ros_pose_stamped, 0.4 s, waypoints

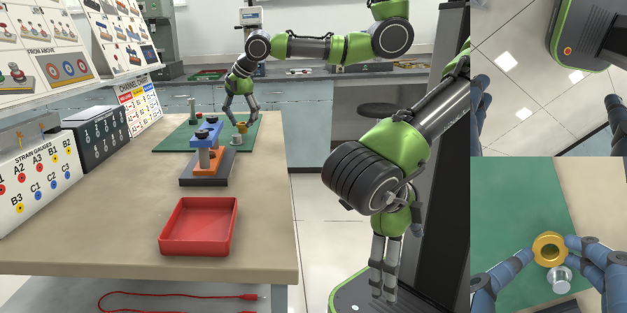R 336 -472 858, -2 3 -100, -52 85 3, 33, tips 0 -25 145, 12 25 147, -12 25 147. L 418 115 741, -30 7 -95, -94 -19 28, 126, tips 0 75 145, 12 -74 147, -12 -74 147. Base. Camera 884 341 1114, -50 -79 -36, -83 55 -5
right_pose: {position: {x: 0.3359, y: -0.4724, z: 0.8580}, orientation: {x: 0.273, y: -0.962, z: -0.016, w: 0.004}}
right_gripper: {position: 0.0327}
right_thumb: {thumb_x: 0.0000, thumb_y: -0.0247, thumb_z: 0.1450}
right_index: {index_x: 0.0115, index_y: 0.0254, index_z: 0.1466}
right_middle: {middle_x: -0.0115, middle_y: 0.0246, middle_z: 0.1467}
left_pose: {position: {x: 0.4177, y: 0.1153, z: 0.7408}, orientation: {x: 0.759, y: -0.632, z: -0.139, w: 0.068}}
left_gripper: {position: 0.1261}
left_thumb: {thumb_x: 0.0000, thumb_y: 0.0752, thumb_z: 0.1454}
left_index: {index_x: 0.0115, index_y: -0.0741, index_z: 0.1465}
left_middle: {middle_x: -0.0115, middle_y: -0.0741, middle_z: 0.1465}
base: {forward: 0.0000, left: 0.0000, turn_left: 0.000}

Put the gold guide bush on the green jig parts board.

right_pose: {position: {x: 0.3354, y: -0.4725, z: 0.8440}, orientation: {x: 0.272, y: -0.962, z: -0.013, w: 0.004}}
right_gripper: {position: 0.0182}
right_thumb: {thumb_x: 0.0000, thumb_y: -0.0089, thumb_z: 0.1401}
right_index: {index_x: 0.0115, index_y: 0.0106, index_z: 0.1425}
right_middle: {middle_x: -0.0115, middle_y: 0.0119, middle_z: 0.1434}
left_pose: {position: {x: 0.4179, y: 0.1153, z: 0.7406}, orientation: {x: 0.759, y: -0.632, z: -0.139, w: 0.069}}
base: {forward: 0.0000, left: 0.0001, turn_left: 0.000}
